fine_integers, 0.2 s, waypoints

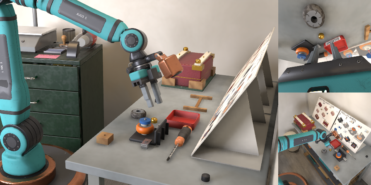R 587 243 872, 43 4 -90, -8 100 1, 38. Camera 1404 -650 1329, -67 67 -33, 70 71 1
58667,24289,87205,-1012,26900,335,3789

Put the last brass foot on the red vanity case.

58946,23954,86972,-1095,26811,288,3789
